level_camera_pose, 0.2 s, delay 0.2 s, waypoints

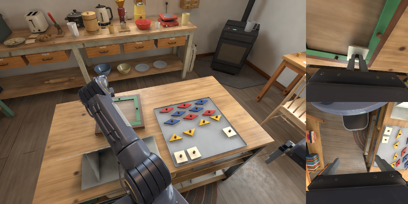R 357 404 113, 0 100 0, -47 0 88, 110. L -316 731 714, -8 97 25, -95 0 -30, 12. Base. Head 62 46. Camera 803, 0 72 69, 100 0 0
R589601278500600500453500588110 L421683428492597525405500470012 B500500500 E500500

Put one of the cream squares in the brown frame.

L421687429493597524405500470008 B500500499 E499500
